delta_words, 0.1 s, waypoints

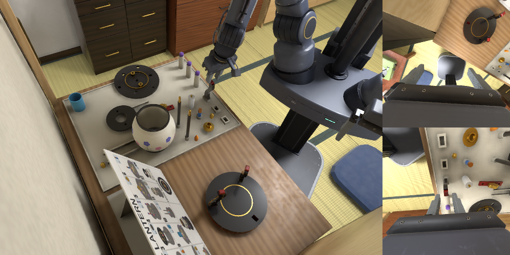R 129 720 747, -11 98 18, -85 0 -53, 29. L 445 522 334, 0 100 0, -83 0 55, 110. Base. Camera 861, 5 81 58, 100 -7 0

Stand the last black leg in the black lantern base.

R down 14 L right 0 B500500500
